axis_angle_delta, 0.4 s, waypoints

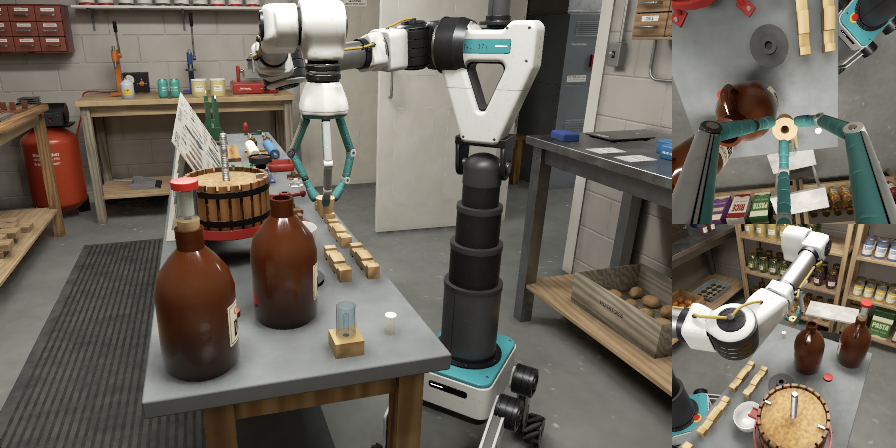R 606 -100 233, 0 0 -100, -18 98 0, 28, tips 0 -19 199, 18 11 199, -18 10 199. Camera 1372 422 508, -79 -51 -33, -54 84 0

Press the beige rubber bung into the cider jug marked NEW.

position: 4.6 -4.9 6.4; rotation: 0.00 0.00 1.00 13.0; gripper: 1.3; thumb: 0.0 1.1 -0.3; index: -1.6 -0.9 -0.5; middle: 1.4 -0.7 -0.5
